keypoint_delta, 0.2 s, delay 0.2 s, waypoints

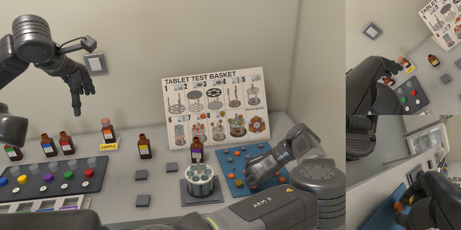R 190 688 658, -20 90 39, -89 -1 -45, 8, tips 15 30 124, 15 63 126, 7 43 71, -10 40 63, -21 39 57. L -271 315 643, 0 100 0, -2 0 -100, 96, tips 15 12 123, 21 -106 124, 4 -106 125, -13 -107 122, -28 -104 102. Base. Camera 721, -6 51 86, 99 11 0

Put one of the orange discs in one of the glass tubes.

R489459499494499497508499504t500504500i500497500m500500499r500500500l500500499 L500500499499499501500499501 B500500500
